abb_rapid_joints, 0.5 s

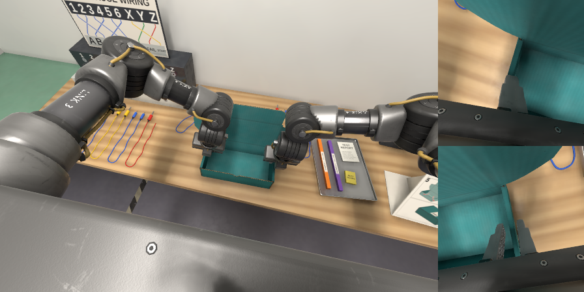R joints 76 18 -107 104 -72 -34 -5, 487 -132 101, 29 -2 -96, 2 -100 3, 21. L joints 81 8 -118 97 -74 -27 4, 490 137 91, 25 19 -95, 6 -98 -18, 0. Torso joints 862. Base. Camera 116 12 744, 52 10 -85, 20 -98 0
T_ROB_R: MoveAbsJ [76.4,17.6,-107.4,104.1,-72.3,-34.4,-5.3], vmax, fine, tool0;
T_ROB_R: g_MoveTo 21.1;
T_ROB_L: MoveAbsJ [81.2,8.5,-117.7,97.4,-73.7,-26.6,4.2], vmax, fine, tool0;
T_ROB_L: g_MoveTo 0.0;
Set_torso [862.3];
Set_base [0.0,0.0,0.0];

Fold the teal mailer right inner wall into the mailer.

T_ROB_R: MoveAbsJ [80.0,7.8,-116.1,95.9,-73.6,-26.8,0.7], vmax, fine, tool0;
T_ROB_R: g_MoveTo 0.0;
T_ROB_L: MoveAbsJ [81.1,8.6,-117.7,97.4,-73.4,-26.7,3.9], vmax, fine, tool0;
T_ROB_L: g_MoveTo 0.3;
Set_torso [861.4];
